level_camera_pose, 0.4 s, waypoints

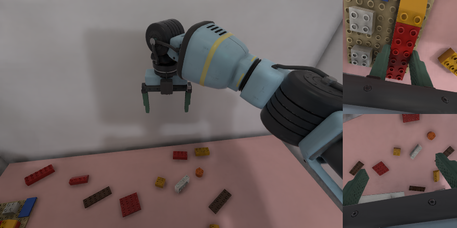R -14 318 419, 0 100 0, 100 0 3, 110. L -569 587 173, -1 100 0, 16 0 -99, 31. Base. Camera 632, 0 63 77, 100 0 0
R496580355500600500600500503110 L358647293499600500516500401031 B500500500

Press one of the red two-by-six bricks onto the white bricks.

L358647292500600499516499401000
